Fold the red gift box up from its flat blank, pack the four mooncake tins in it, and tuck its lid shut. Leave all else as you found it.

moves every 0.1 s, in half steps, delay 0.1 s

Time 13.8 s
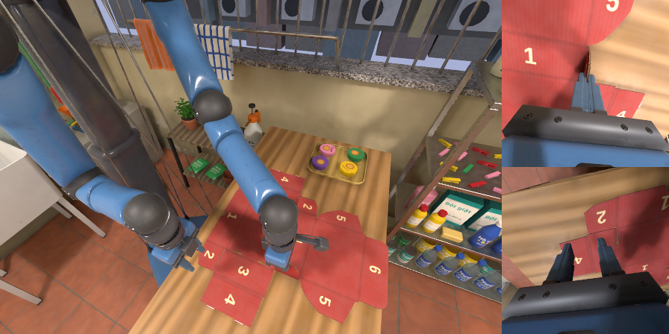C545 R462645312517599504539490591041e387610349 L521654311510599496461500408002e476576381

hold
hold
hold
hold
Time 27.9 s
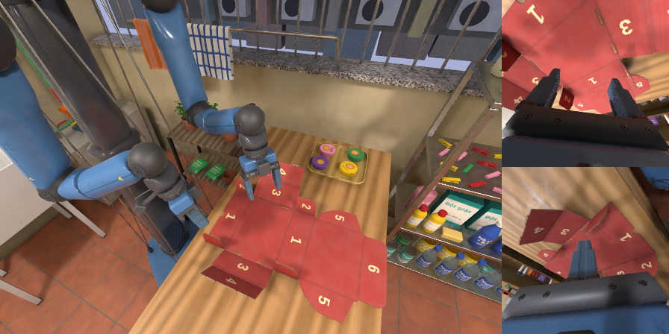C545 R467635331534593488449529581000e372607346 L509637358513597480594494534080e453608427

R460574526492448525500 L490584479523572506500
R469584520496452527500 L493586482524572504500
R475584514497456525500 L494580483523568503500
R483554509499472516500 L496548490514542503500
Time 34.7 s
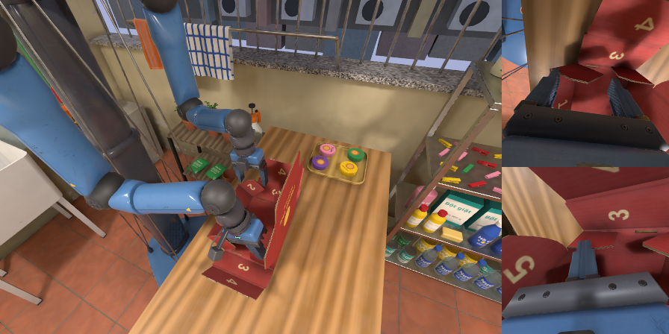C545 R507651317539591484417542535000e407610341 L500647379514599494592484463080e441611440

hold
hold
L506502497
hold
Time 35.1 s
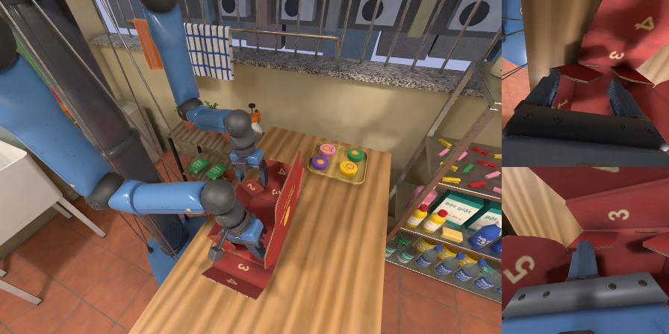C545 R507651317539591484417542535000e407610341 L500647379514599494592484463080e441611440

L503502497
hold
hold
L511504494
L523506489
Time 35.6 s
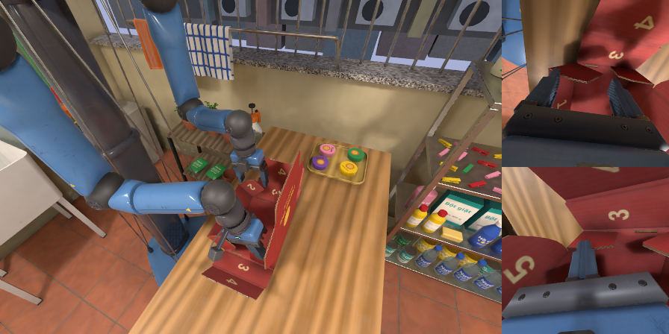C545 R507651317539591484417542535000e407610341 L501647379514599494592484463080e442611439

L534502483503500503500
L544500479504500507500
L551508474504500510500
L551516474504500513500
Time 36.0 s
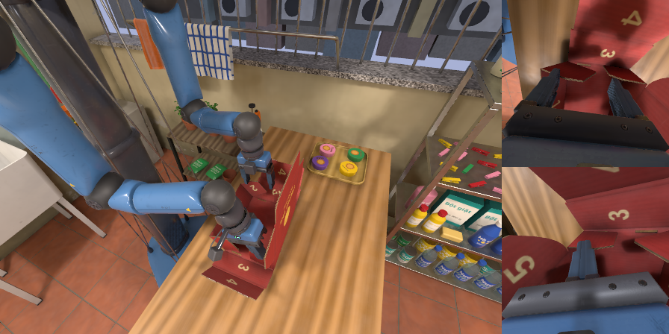C545 R507651317539590484417543535000e407610341 L508647375511599496592489463080e450609432

L542520480504500510500
L531522486504500510500
L518518490503500508500
L511514494501500504500
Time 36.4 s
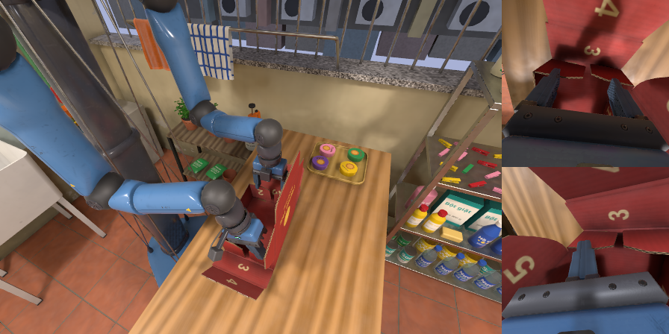C545 R507651317539591484417542535000e407610341 L516650372503600499593497462080e457607426

L506510497
hold
hold
R487478499500498506500
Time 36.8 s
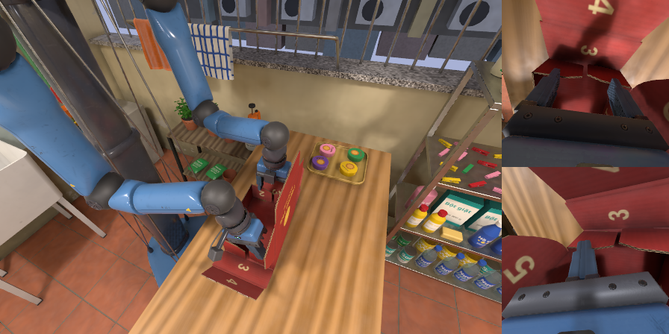C545 R507651317539591484417542535000e407610341 L517650371500600500593500462080e459607424

R480438494501500504536
R477428477513518499500
R466448460524536499500
R457470444535552499500
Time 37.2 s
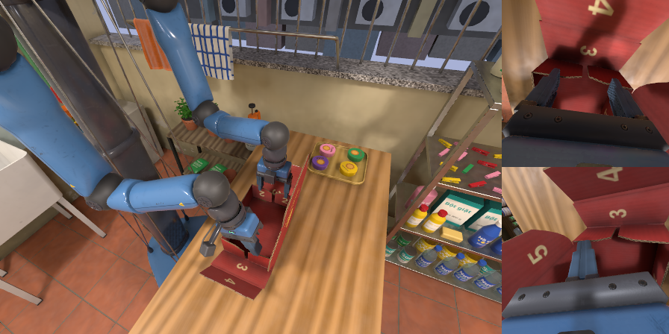C545 R503641315538592486418540541002e407610341 L517650371501600499593499462080e459607425

R455486432542562497500
R455494429542564497500
R453494431542566497500
R453494431542566497500
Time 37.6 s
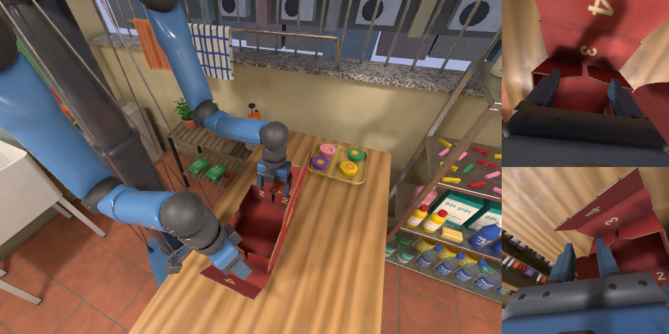C545 R492636299536593499451520585036e407610337 L517650371501600500593499462080e459607425

R455496432542564497500
R462508445542562500500
R472524460544556504500
R489548486545546511500
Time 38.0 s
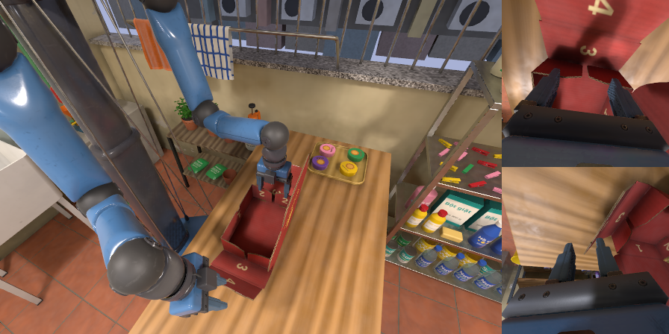C545 R484636287539591510492493599036e407610334 L517650371501600499593499462080e459607425

R501570510547536515500
R510580521548532517500
R510576521545528517500
R507546513528516511500
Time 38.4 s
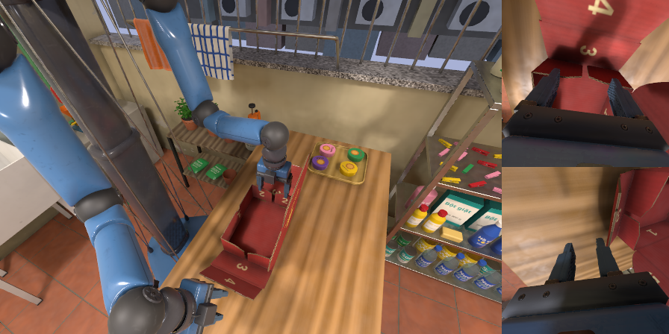C545 R483650287536588531524459588036e410609329 L517650371501600499593499462080e459607425

R501516504
hold
hold
R501498518497504497500
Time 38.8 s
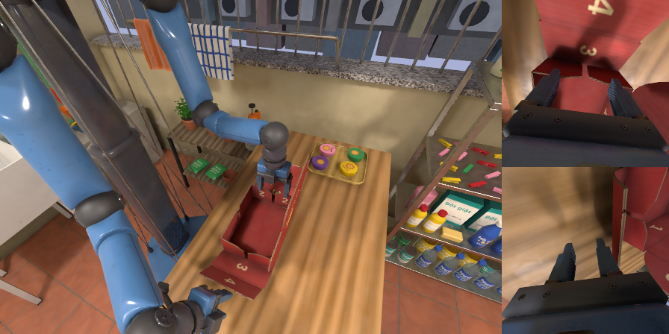C545 R483656289534585540532450580036e412608326 L517650371501600499593499462080e459607425

R506494537496508493500 L499508501500502500500
R513478547496508490500 L497512500
R520462551496508490500 L497516500500502500500
R528460559497508489500 L496522499500502500500
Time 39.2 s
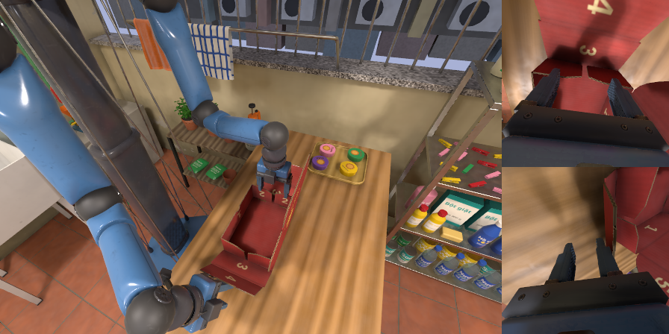C545 R485652297541584535534450580036e406610334 L517651371502600499592498462080e459607425

R533468566496508487500 L496526499500502500500
R541482569496506490500
R547496566497504494500
R543506556497502497500
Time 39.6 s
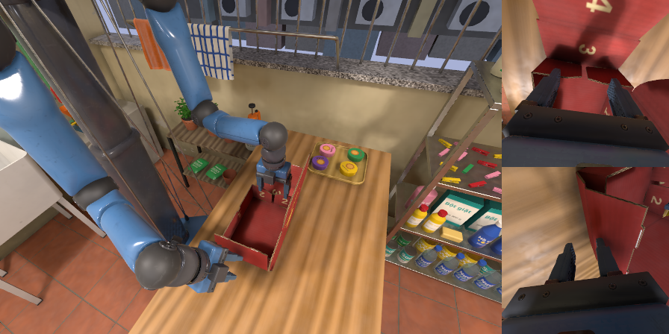C545 R492646312549582530534451580036e400611341 L517651371503600499592497461079e459607424

R535512544493500501500
R526520534482500507500
R521528527470500513500
R516542518460502511500
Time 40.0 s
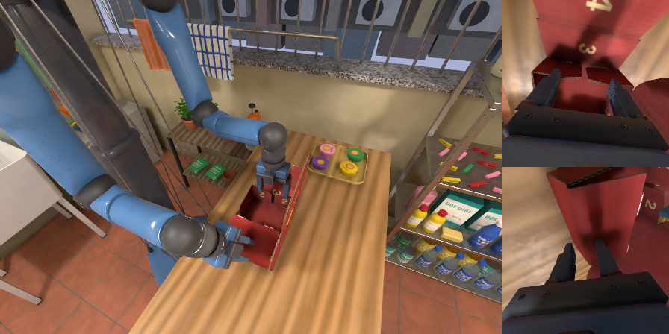C545 R498648320547586521536460584036e400611342 L517651370503600499592497461079e459607424

R511552506453504504500
R506562497448506496500
R501564490448504490473
R499544487460500494500
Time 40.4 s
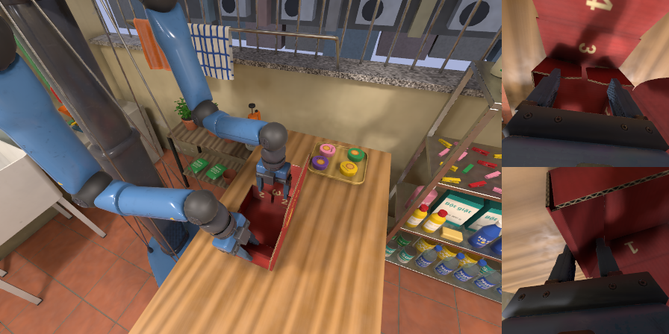C545 R500658322546589492539488591036e396611344 L517651370502600498592497461079e459607424

R496520484475500500500
R497508480482500504500
R496512482482502507500
R499512487
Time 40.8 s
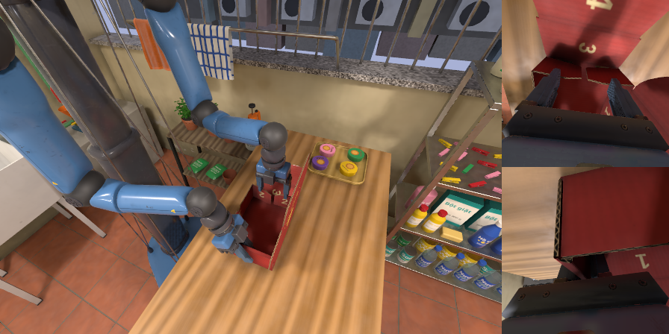C545 R499662320549584476538504592014e391611344 L517651370502600499592497461079e459607424

R500512492490502504500
R500512492492502503494
hold
hold
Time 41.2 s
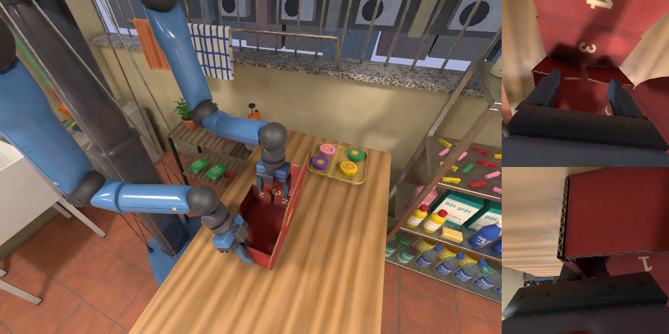C545 R498662319548583473538508592015e392611344 L517651370502600498592497461079e459607424

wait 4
R500516492494502503500
R500522492496502501500
R500526492499502501500
R500532492499502501510
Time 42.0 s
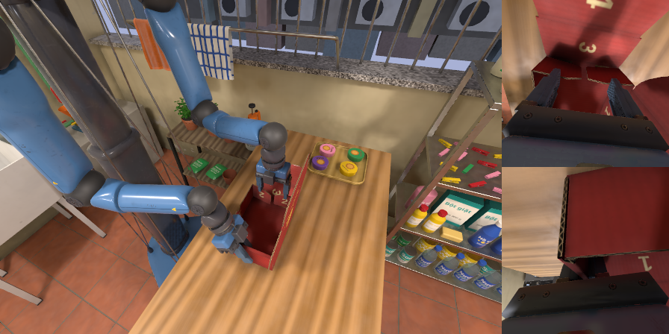C545 R499662320549583474538506592015e392611344 L517651370503600498592497461079e459607424

R500536492499502501500
R500542492
R500546492497502503500
R499548493499502504500
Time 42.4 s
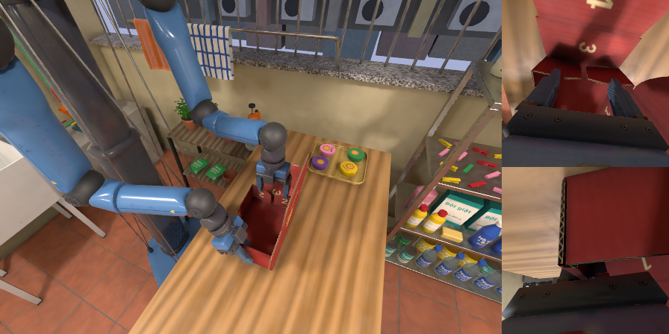C545 R499664320550583476538504592025e391611344 L517651370502600498592497461079e459607424

R501538493497502503492
R503536492497502500500
hold
hold
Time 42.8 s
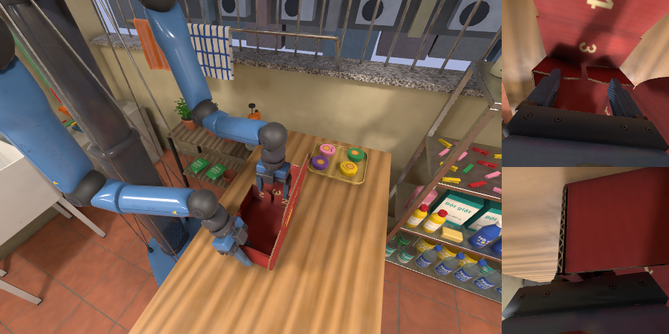C545 R498665320547585476539504592021e392611344 L517651370502600498592497461079e459607424

hold
hold
L496482510490500476500
L494442520480496455460
L507434533476480462460
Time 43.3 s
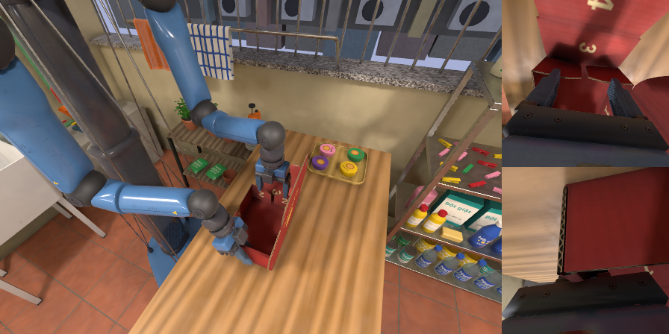C545 R498665320547585476539504592017e392611344 L516647372514599494591485462080e451610431

L520450545475462486460
L535474558472446506463
L544492566469436520500
L545498571468432524500
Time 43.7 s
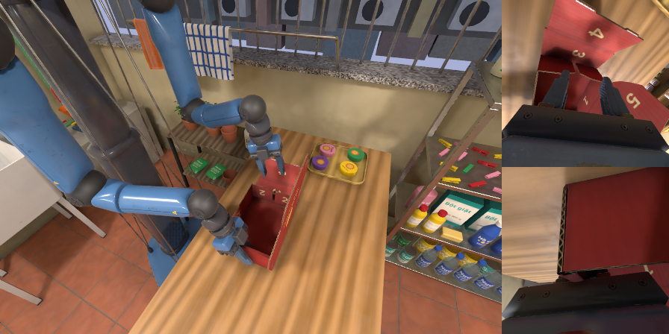C545 R498665320547585476539504592017e392611344 L520637384525595481596474497037e445611438

L543496571470432524500
L543496571470434524500
L541498566469434526500
L535510555472438528500
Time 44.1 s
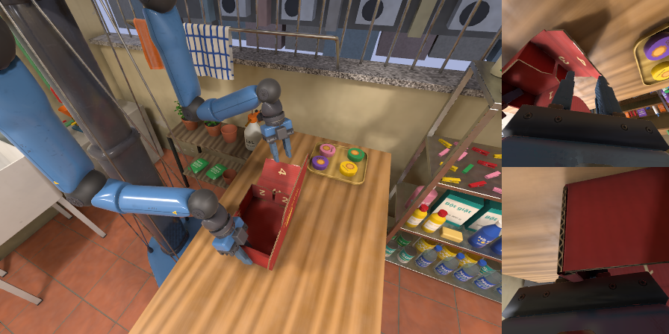C545 R498665320547585476539504592017e392611344 L527636398521593471590493544036e446611440

L528526540475444531500
L516550513479454538500
L504572487480464545500
L497582475480468548500
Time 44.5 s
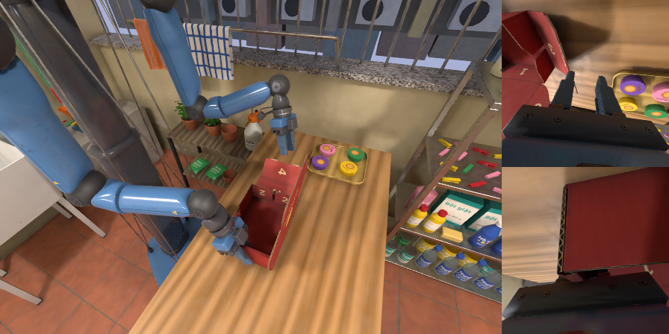C545 R498665320547585476539504592017e392611344 L532643407511590458558529576036e450610441

L496578476482472544500
L499550484489482525500
L504518493497494508500
L504504496
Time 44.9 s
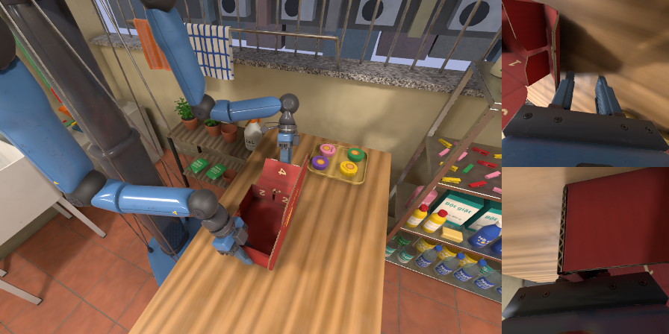C545 R498665320547585476539504592017e392611344 L530656404496585448534550580036e454610441

hold
hold
hold
L507504496
L510506496
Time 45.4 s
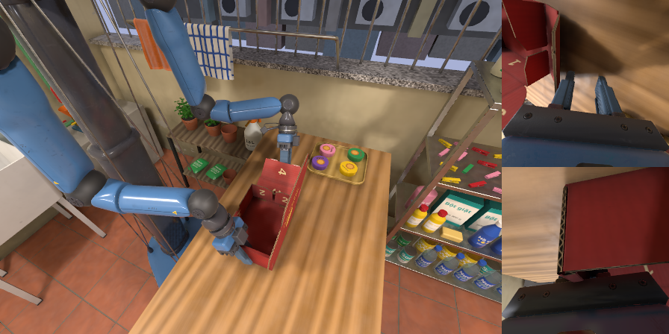C545 R498665320547585476539504592017e392611344 L530656403496586448535550580036e454610441

hold
hold
hold
L501504487499498499500
L497504477497496497500
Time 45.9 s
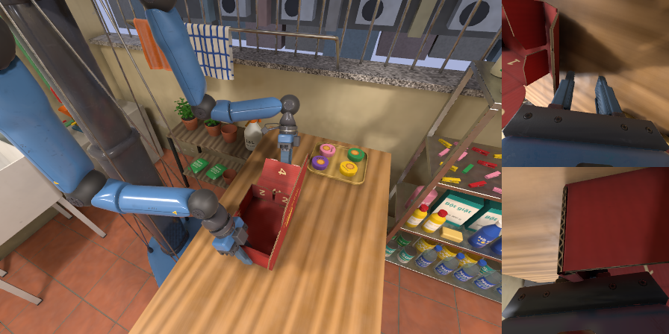C545 R498665320547585476539504592017e392611344 L531656403496585448535550580036e454610441

L494490469499496496500
L491472463497496494500
L486466452496496493500
L483468443496494490500
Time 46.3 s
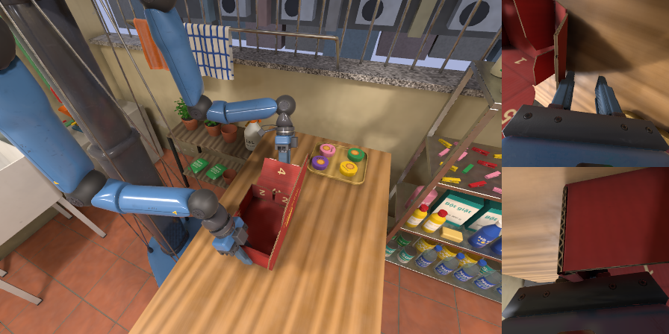C545 R498665320547585476539504592017e392611344 L528653398501585447534550580036e450610441

L481474436496492490500
L483482432496494490500
L486494429496496493500
L489504429497496494500
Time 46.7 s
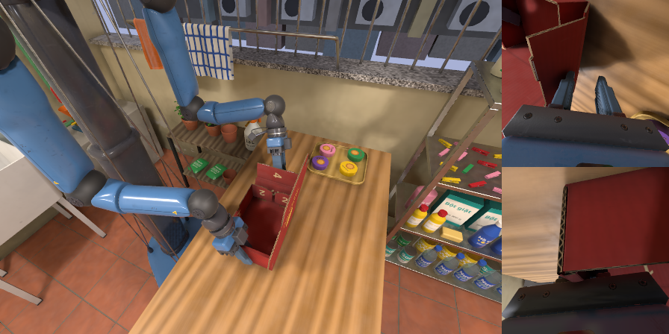C545 R498665320547585476539504592017e392611344 L523646383511582444534550580036e442611441

L491510435501498496500
L493516445508500497500
L496522456518500493500
L499530465530500487500
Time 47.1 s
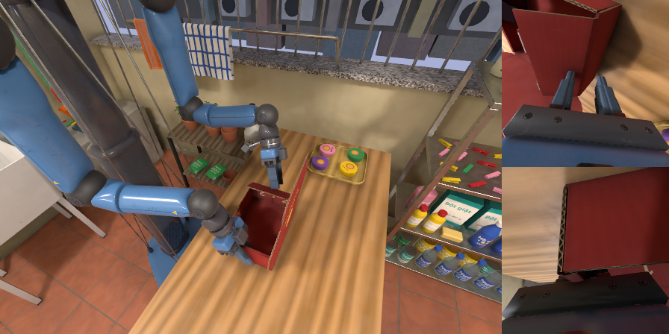C545 R498665320547585476539505592017e392611344 L520647372515584447535545582036e443611440

L501544476535498479500
L507554487535496470500
L510564496532494459500
L511566503530496453473
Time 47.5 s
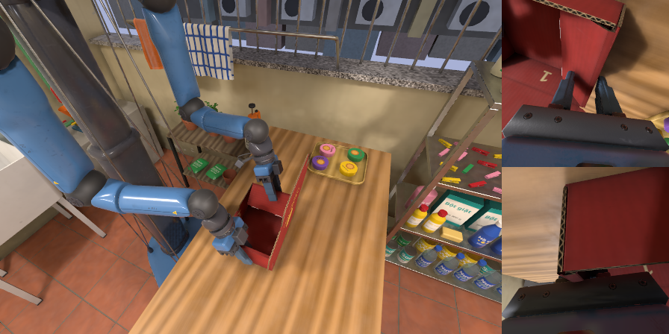C545 R498665320547585476539504592017e392611344 L519656368533589469539517591036e442611440

L510546507523500466500
L511522511517500483500
L513510513514500491500
L514510514514500494500
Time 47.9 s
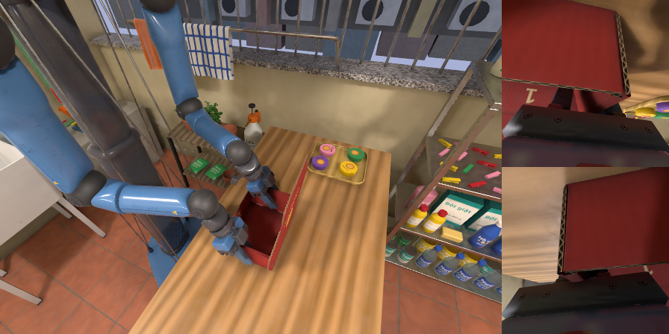C545 R498665320547585476539505592017e392611344 L520663369552584482540495592037e440611441

L513510513511498497500
L511512511511498497500
hold
hold
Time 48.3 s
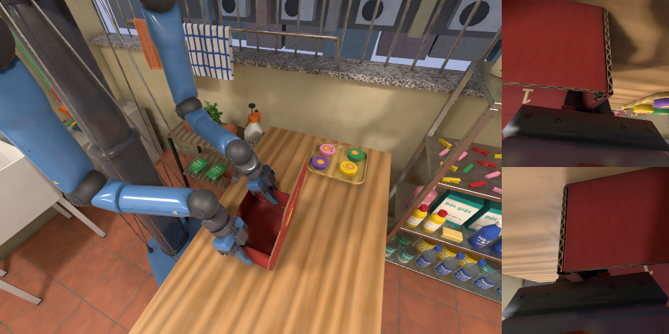C545 R498665320547585476538504592017e392611344 L521663371553583483540493591015e440611442

hold
L508512500508498497494
hold
L507512499507498499500
hold
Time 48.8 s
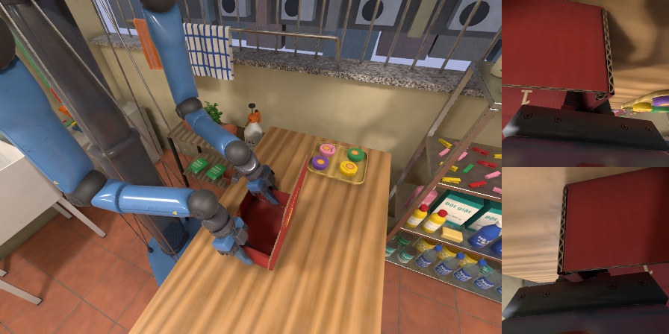C545 R498665320547585476538504592017e393611344 L521663371553583484540492591015e440611441

hold
L507516499
L507522499506498500500
L507528499503498500500
L507532499501498501510
L507538499
L506542500504498501500
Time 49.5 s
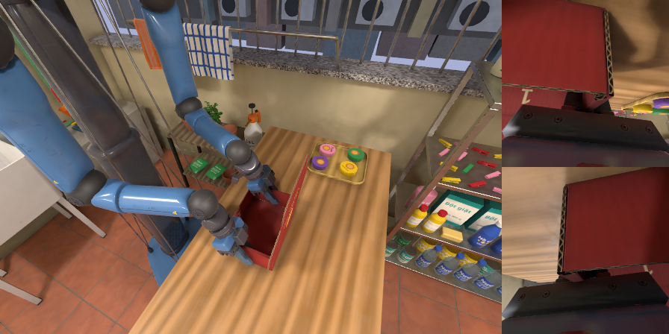C545 R498665320547585476538504592017e393611344 L521663371552583482540495592015e440611442

L506546500504498501500
L508540497501498499500
L510538499501498499491
L510538499501498496500
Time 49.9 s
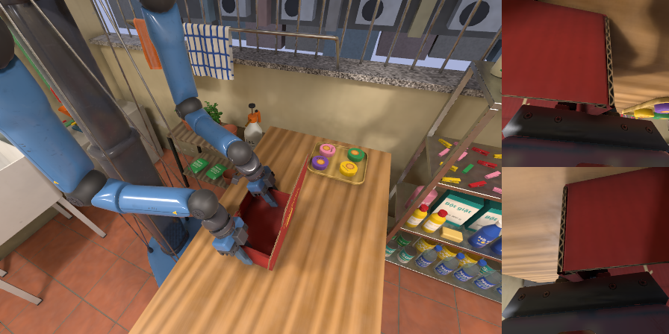C545 R498665320547585476538504592017e393611344 L520665371550585481540496591025e441611441

hold
hold
hold
hold
R504528493497502497534 L511530497500498494533
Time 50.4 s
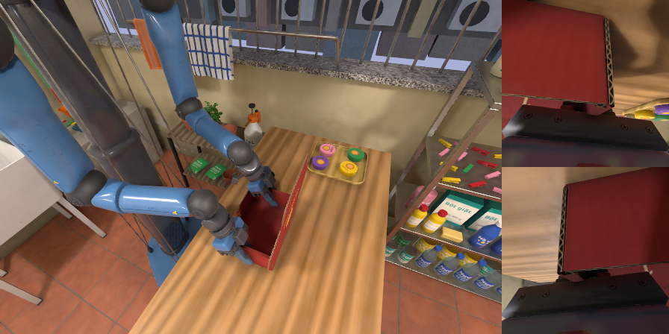C545 R498665320547585476538504592017e393611344 L520665371549585482540496591017e441611441

R504522493499502499500 L511524497500498497500
R507516493500502497500 L511518497499498499500
R508510494500502497500 L513512496499498499500
R508504494501502499500 L514506497499498499500
